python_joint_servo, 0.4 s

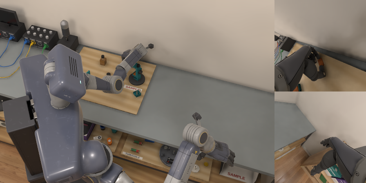R joints 52 82 -60 97 53 -99 49, 543 -292 1129, 0 0 -100, 95 -33 0, 96, tips 15 -12 123, 21 106 124, 4 106 125, -13 107 122, -28 104 102. L joints 19 54 33 35 -62 -71 74, 525 582 825, 0 0 -100, 23 -97 0, 14, tips 17 -26 106, 17 -67 108, 6 -44 70, -10 -40 62, -21 -40 56. Torso joints 615. Base. Camera 15 -701 2255, 25 57 -78, 93 -37 3
right.servo_j([0.910, 1.424, -1.043, 1.697, 0.918, -1.721, 0.859])
right.gripper.move(0.096)
right.move_thumb(0.015, -0.012, 0.123)
right.move_index(0.021, 0.106, 0.124)
right.move_middle(0.004, 0.106, 0.125)
right.move_ring(-0.013, 0.107, 0.122)
right.move_little(-0.028, 0.104, 0.102)
left.servo_j([0.340, 0.939, 0.584, 0.608, -1.079, -1.237, 1.283])
left.gripper.move(0.014)
left.move_thumb(0.017, -0.026, 0.106)
left.move_index(0.017, -0.067, 0.108)
left.move_middle(0.006, -0.044, 0.070)
left.move_ring(-0.010, -0.040, 0.062)
left.move_little(-0.021, -0.040, 0.056)
torso.move(0.615)
base.move(0.000, 0.000, 0.000)

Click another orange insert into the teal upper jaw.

left.servo_j([0.340, 0.942, 0.583, 0.611, -1.079, -1.241, 1.280])
left.gripper.move(0.000)
left.move_thumb(0.017, -0.028, 0.106)
left.move_index(0.018, -0.062, 0.106)
left.move_middle(0.006, -0.044, 0.065)
left.move_ring(-0.010, -0.040, 0.059)
left.move_little(-0.021, -0.041, 0.052)
